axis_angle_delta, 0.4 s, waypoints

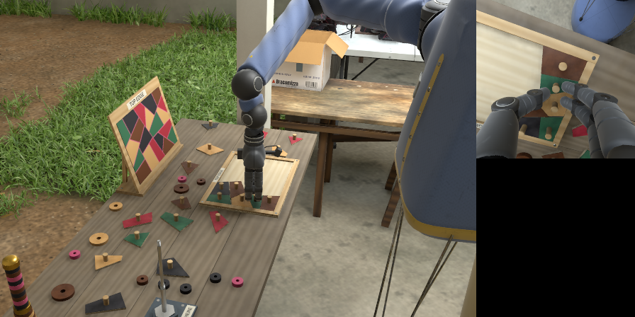R 555 -324 45, 0 -1 -100, -15 99 -1, 19, tips 0 -21 177, 15 20 178, -15 19 178. Base. Camera 358 1130 966, 15 -87 -48, -99 -17 0

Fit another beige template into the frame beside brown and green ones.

position: 1.5 -2.0 3.5; rotation: 0.05 -0.02 1.00 2.0; gripper: 1.8; thumb: 0.0 0.1 0.0; index: 0.0 0.0 0.0; middle: 0.0 0.0 0.0
base: 0.0 0.0 0.0
